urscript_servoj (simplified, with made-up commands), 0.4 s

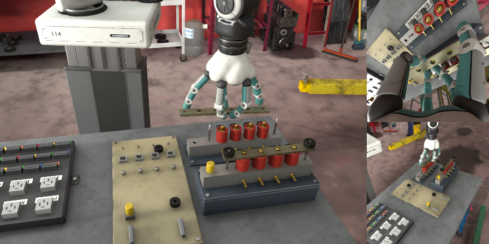R joints -51 33 99 0 47 39, 409 430 1048, 0 0 -100, 98 21 0, 20, tips 0 -20 146, 89 -29 145, 10 14 146, -10 13 146, -89 -29 145. Torso joints 804. Camera 1068 368 1477, -81 -5 -58, -6 100 1
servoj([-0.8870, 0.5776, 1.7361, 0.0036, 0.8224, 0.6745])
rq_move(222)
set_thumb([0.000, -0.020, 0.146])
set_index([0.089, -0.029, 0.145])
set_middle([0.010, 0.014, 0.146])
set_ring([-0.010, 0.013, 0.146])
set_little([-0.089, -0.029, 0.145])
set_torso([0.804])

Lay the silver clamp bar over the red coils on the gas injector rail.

servoj([-1.0277, 0.6475, 1.7345, 0.0050, 0.7504, 0.7859])
rq_move(246)
set_thumb([0.000, -0.003, 0.136])
set_middle([0.010, 0.002, 0.141])
set_ring([-0.010, 0.001, 0.140])
set_little([-0.090, -0.029, 0.145])
